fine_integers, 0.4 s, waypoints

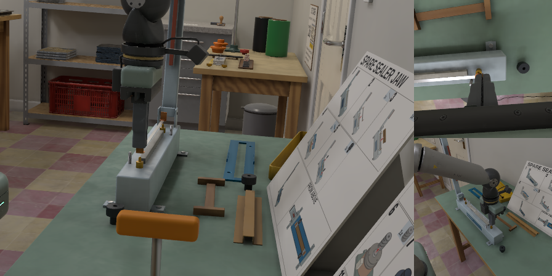R 456 -98 109, 0 1 -100, 0 -100 -1, 1. Base. Camera 624 -1091 360, -6 97 -23, 99 8 7
45616,-9801,10897,-31363,-58,-74,87,0,0,0

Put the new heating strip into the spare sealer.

45638,-9695,10474,-31402,-15,-8,0,-7,-1,0
